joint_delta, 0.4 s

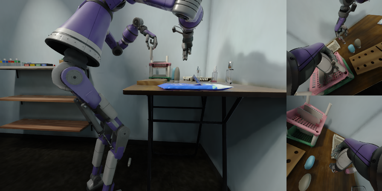R joints 63 58 -39 109 63 -64 8, 517 -231 918, 0 0 -100, 87 50 0, 24, tips 15 27 124, 24 66 125, 7 66 125, -10 40 66. L joints 75 28 -42 127 54 -96 23, 434 21 1013, 1 0 -100, -69 72 -1, 14, tips 15 -31 124, 23 -61 125, 6 -61 125, -10 -43 56. Torso joints 436. Base. Camera -280 -763 806, 62 77 -16, 78 -63 0

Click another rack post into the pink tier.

R500500500500499499500501t500500500i500500500m500500500r500500500 L481515500497497519481486t501481494i499509497m500511495r500501501 B500500500
